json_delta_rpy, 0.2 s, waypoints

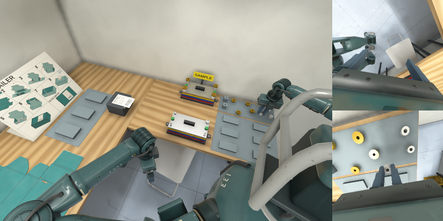R 398 -506 910, 0 0 -100, -65 -76 0, 18. L 320 220 998, 0 0 -100, 100 -10 0, 110. Base. Camera 67 263 1654, 58 -26 -77, -39 -92 2

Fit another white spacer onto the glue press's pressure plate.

{"right": {"position": {"x": -1.8, "y": 51.0, "z": 14.0}, "grip": 0.11}, "left": {"position": {"x": 0.0, "y": 0.1, "z": 0.0}}, "base": {"forward": 0.0, "left": 0.1, "turn_left": 0.0}}
